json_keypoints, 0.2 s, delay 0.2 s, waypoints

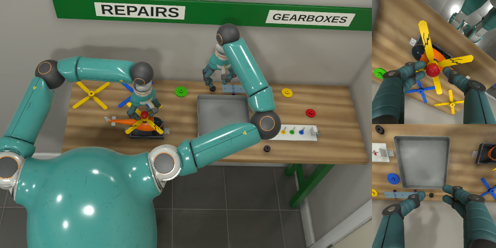R 424 -441 201, 0 0 -100, 0 100 0, 33, tips 0 -26 145, 12 25 146, -12 25 146. L 347 -172 122, 0 0 -100, -45 90 -1, 34, tips 0 26 146, 12 -25 146, -12 -25 147. Base. Camera -440 -170 1342, 51 -10 -85, -9 -99 7
{"right": {"points": [423.7, -440.6, 320.9, 423.7, -467.1, 200.8, 423.7, -414.0, 200.9], "thumb": [0.0, -25.6, 145.3], "index": [11.5, 24.6, 146.5], "middle": [-11.5, 24.6, 146.5]}, "left": {"points": [346.2, -171.1, 242.3, 334.7, -147.4, 122.2, 358.7, -195.8, 122.5], "thumb": [0.0, 26.1, 145.6], "index": [11.5, -24.9, 146.4], "middle": [-11.5, -25.2, 146.6]}, "base": [0.0, 0.0, 0.000]}

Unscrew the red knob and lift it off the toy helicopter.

{"right": {"points": [423.8, -440.2, 320.6, 423.8, -466.9, 200.6, 423.8, -413.4, 200.6], "thumb": [0.0, -25.9, 145.4], "index": [11.5, 24.9, 146.6], "middle": [-11.5, 24.9, 146.6]}, "left": {"points": [345.9, -172.2, 242.5, 340.5, -161.4, 122.5, 352.1, -183.9, 122.6], "thumb": [0.0, 15.1, 145.2], "index": [11.5, -15.4, 146.0], "middle": [-11.5, -15.3, 146.2]}, "base": [-0.8, 0.0, 0.000]}
